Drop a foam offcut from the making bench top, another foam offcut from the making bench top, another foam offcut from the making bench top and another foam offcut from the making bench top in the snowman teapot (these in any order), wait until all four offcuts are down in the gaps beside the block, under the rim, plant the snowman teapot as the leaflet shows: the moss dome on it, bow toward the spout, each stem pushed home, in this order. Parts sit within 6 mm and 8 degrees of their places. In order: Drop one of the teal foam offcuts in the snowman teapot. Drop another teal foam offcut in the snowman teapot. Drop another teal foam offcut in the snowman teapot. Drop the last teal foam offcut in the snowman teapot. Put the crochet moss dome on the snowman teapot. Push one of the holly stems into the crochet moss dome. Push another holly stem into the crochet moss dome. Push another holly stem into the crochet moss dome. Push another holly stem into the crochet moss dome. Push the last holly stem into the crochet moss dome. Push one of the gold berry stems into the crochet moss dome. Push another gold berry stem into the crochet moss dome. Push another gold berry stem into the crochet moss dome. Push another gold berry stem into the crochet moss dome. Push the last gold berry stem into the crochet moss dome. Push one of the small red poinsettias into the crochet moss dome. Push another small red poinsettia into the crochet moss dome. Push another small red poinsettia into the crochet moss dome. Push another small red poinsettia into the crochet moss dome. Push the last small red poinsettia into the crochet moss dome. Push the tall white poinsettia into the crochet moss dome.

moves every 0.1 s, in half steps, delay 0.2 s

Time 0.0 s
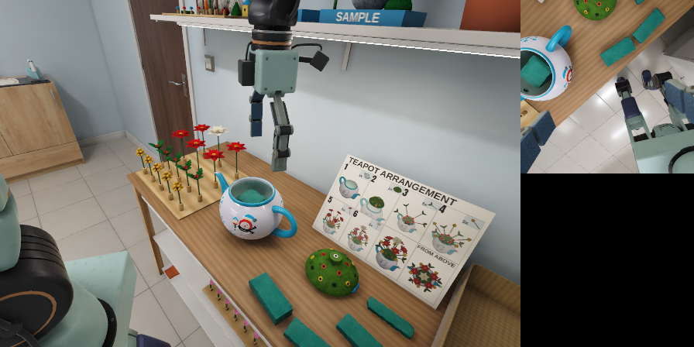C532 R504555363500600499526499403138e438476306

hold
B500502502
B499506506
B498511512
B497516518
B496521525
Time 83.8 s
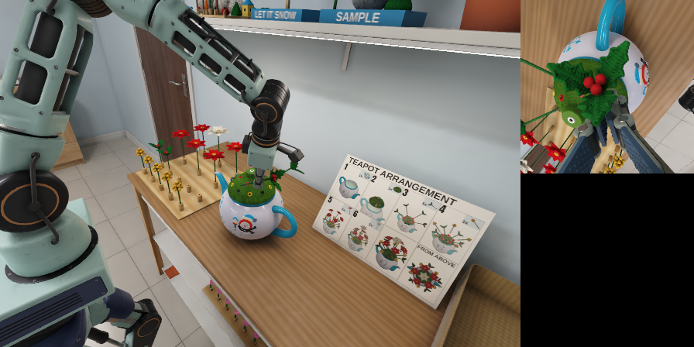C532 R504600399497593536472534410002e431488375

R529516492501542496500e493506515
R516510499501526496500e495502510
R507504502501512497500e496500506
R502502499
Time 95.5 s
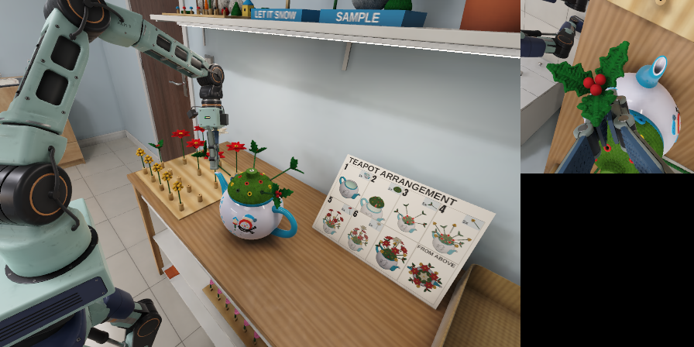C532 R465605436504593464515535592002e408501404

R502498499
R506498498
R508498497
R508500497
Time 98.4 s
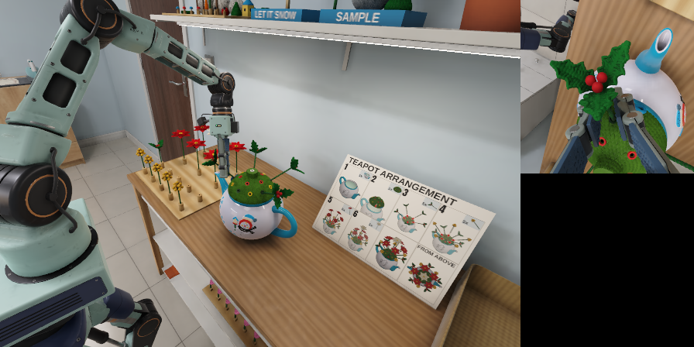C532 R474610432504593464515535593017e413504405

R499460515
R498442524502502499500
R496424531506504498500e492486488
R490418539512508498500e488480483
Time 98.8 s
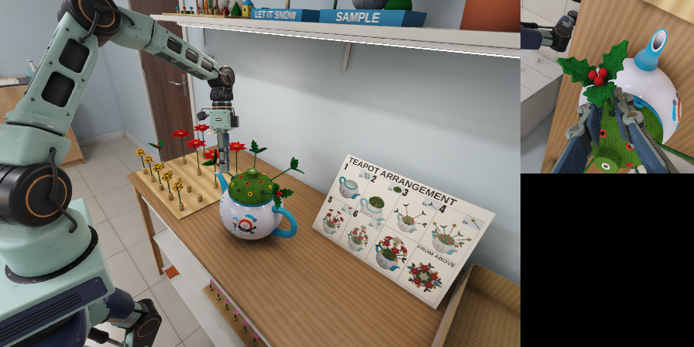C532 R474604434504593464515535593017e413502404

R480416551520512497500e489474474
R465430563528518501500e488474470
R447452573534524505500e486474471
R431480577536528511500e485476474
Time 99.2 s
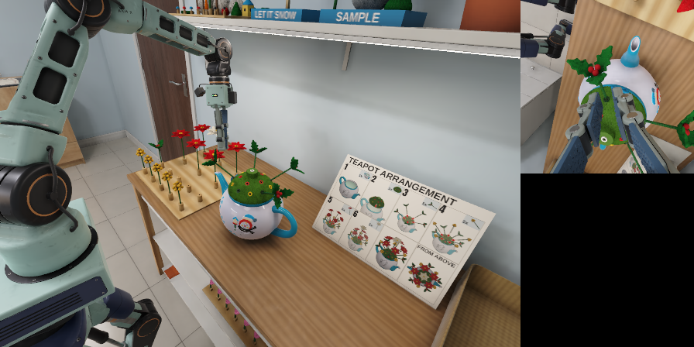C532 R471587443504596473522525594017e410498399

R417510577535528515500
R408536576532528521500
R403554574529526524500
R407564568525522523500
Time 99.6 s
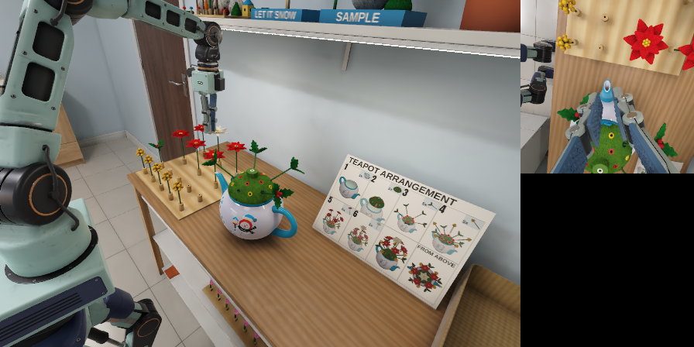C532 R457582459495600499539503592017e407493394

R408572566524520526500e493510515
R412574562521518524500
R415576561519516525500
R413578562519516525500
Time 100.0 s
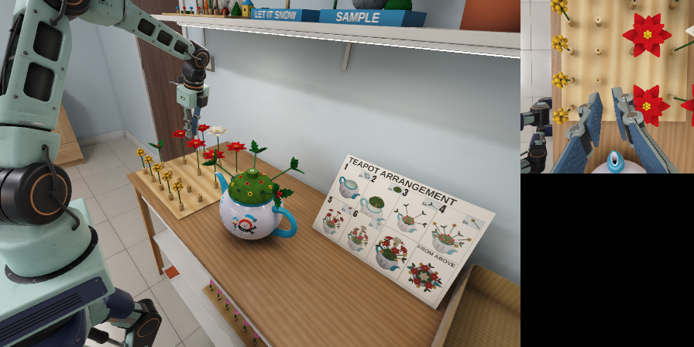C532 R437595475479596521555494583017e405493395

R416582563519514525500
R416582563517512526500e516546545
R420578564517512524500e517554549
R422578567517510524500e522562552
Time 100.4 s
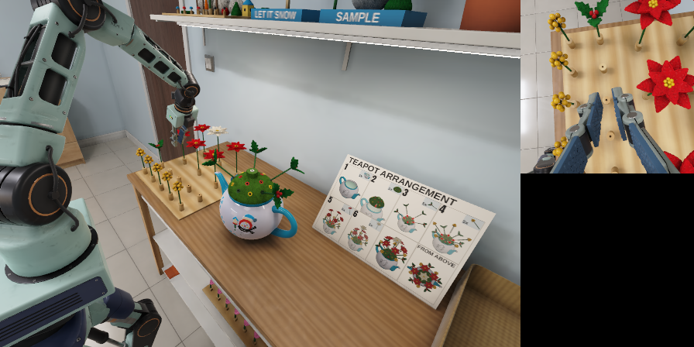C532 R418612490466587536566494575017e407499402

R425578570517508524500
R429574569515506520500
R439562561514506516500
R453546548513504513500
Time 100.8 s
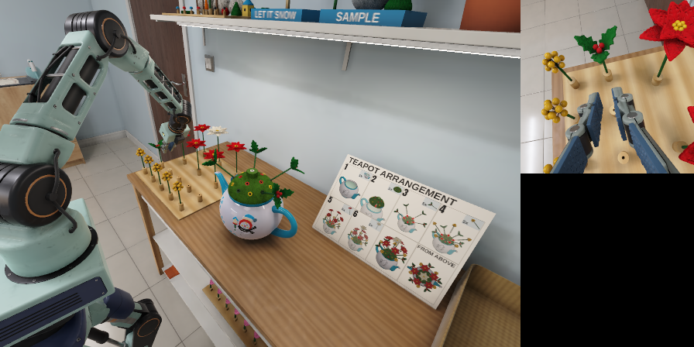C532 R401628505454574548571499570017e411513414

R469532534510504509500
R484518520
R494508508503500501500
R498502501
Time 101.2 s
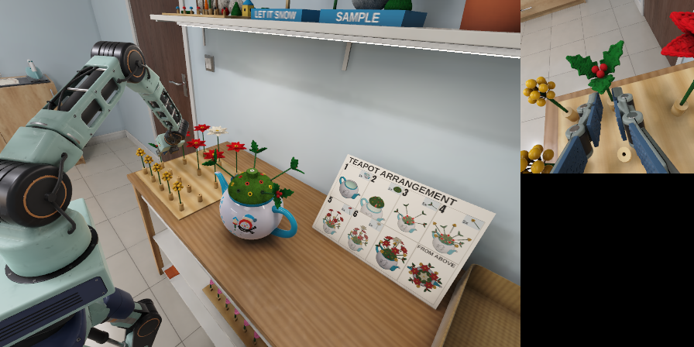C532 R390639516449565556574500568017e415526421

hold
hold
hold
R497506503
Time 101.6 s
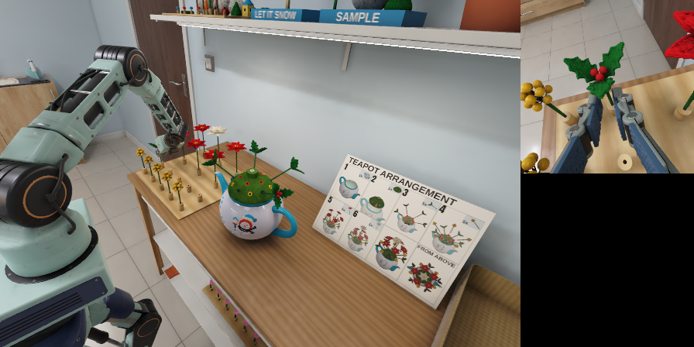C532 R389640517448564556574500568017e415528421

R493510509
R487516513
R485522518
R482524521
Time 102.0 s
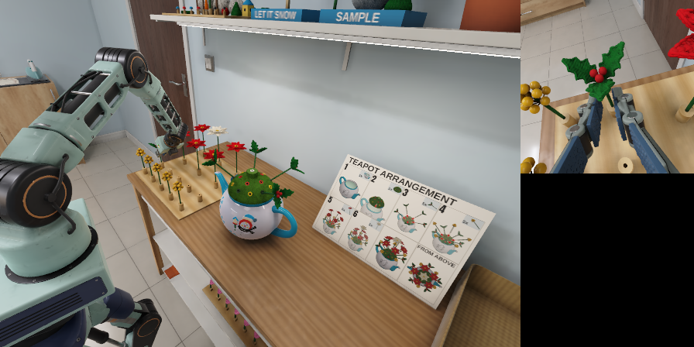C532 R388641518448564556574500568017e415529422

R482524521e484528514
R488518515
R493512509
R497506503
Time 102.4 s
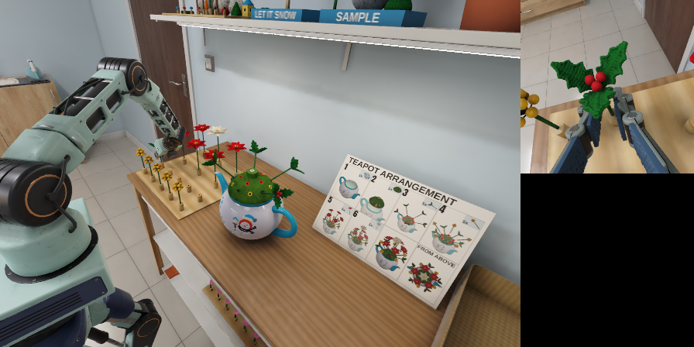C532 R384646522448565556573500568017e412535425

R498500501
hold
hold
R500500500500500500483
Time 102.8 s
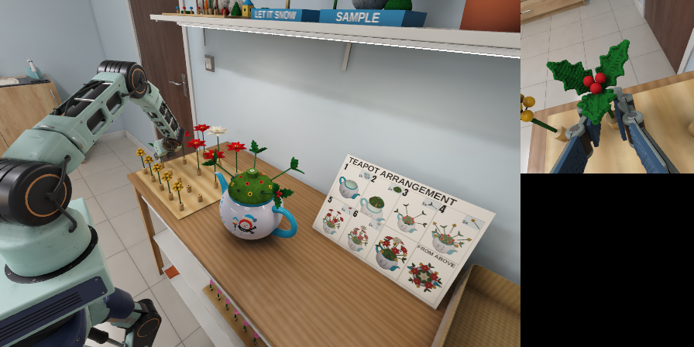C532 R384647523448565556574500568017e411537426

hold
hold
hold
hold
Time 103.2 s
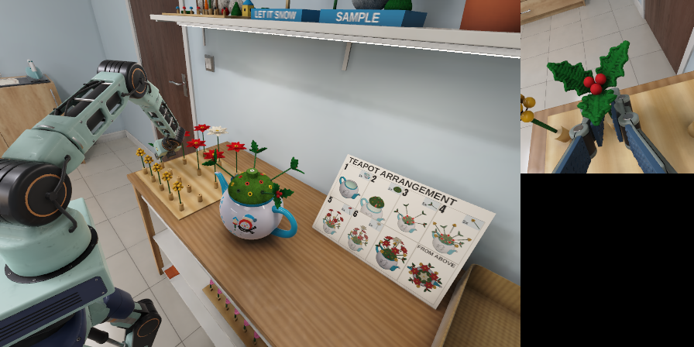C532 R383647523448564556574500568005e411537426

hold
R500498500
R500484500
R500464500
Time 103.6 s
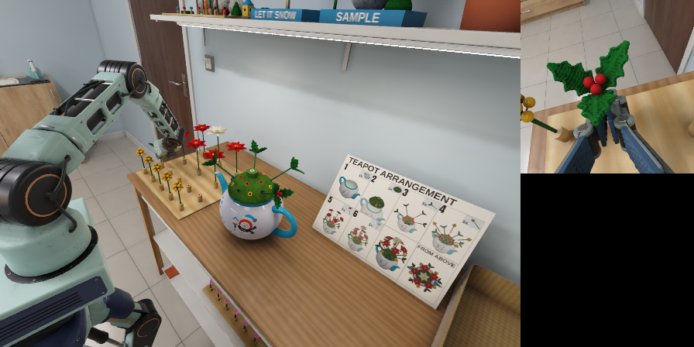C532 R384647523448564556574500568002e411537426

R500436500
R500416500
R499424498
R500446500
